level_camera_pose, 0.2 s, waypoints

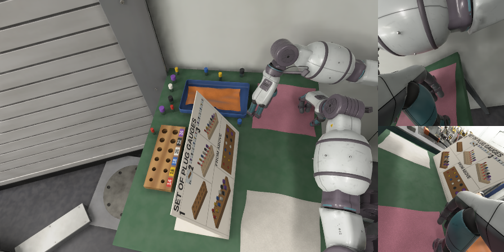R 182 904 623, -1 100 6, -70 3 -71, 36, tips 21 30 153, 30 86 154, 6 86 154. L 363 906 575, -7 100 3, 18 4 -98, 44, tips 21 -25 153, 30 -90 154, 6 -90 154. Base. Camera 945, -12 84 53, 99 14 0
R545726406499600506430503429036t500500500i500500500m500500500 L591726394493600503518504402044t500500500i500500500m500500500 B500500500

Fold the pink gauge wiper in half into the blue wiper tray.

R546727414497600504429501429044t500496500i500504500m500504500 L593727401494600501516502401045
